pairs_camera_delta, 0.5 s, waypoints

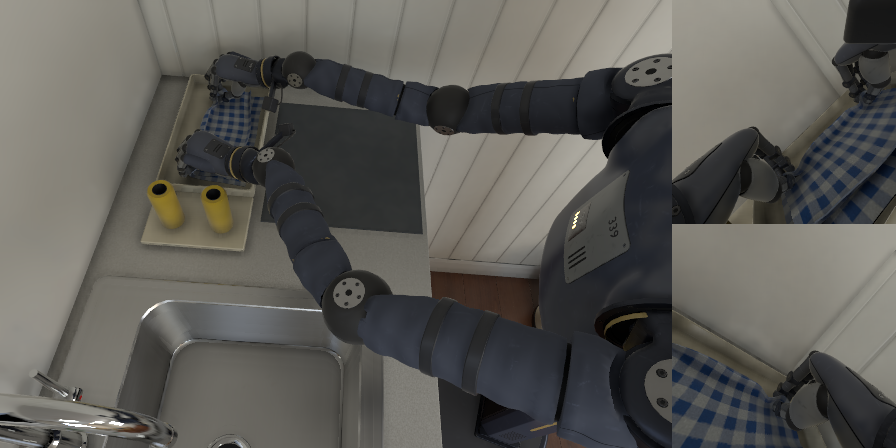R -271 -290 997, -58 31 75, -78 -49 -40, 0, tips 14 35 124, 21 48 125, 4 49 125, -13 47 121, -28 49 109. L -282 -126 895, -54 23 81, 72 61 31, 0, tips 15 -38 124, 21 -51 126, 4 -51 125, -12 -47 121, -28 -49 110. Base. Camera 742, 7 -52 -85

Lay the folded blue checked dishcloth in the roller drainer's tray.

R: position x=-7 y=-3 z=-4 grip=+28 thumb thumb_x=+1 thumb_y=-9 thumb_z=+0 index index_x=+0 index_y=+20 index_z=+1 middle middle_x=+0 middle_y=+20 middle_z=+1 ring ring_x=+0 ring_y=+22 ring_z=+1 little little_x=+0 little_y=+19 little_z=+1 | L: position x=-6 y=-3 z=-4 grip=+29 thumb thumb_x=+0 thumb_y=+12 thumb_z=+0 index index_x=+0 index_y=-17 index_z=+0 middle middle_x=+0 middle_y=-18 middle_z=+0 ring ring_x=-1 ring_y=-22 ring_z=+1 little little_x=+0 little_y=-18 little_z=+0 | base forward=+0 left=+0 turn_left=+0.0
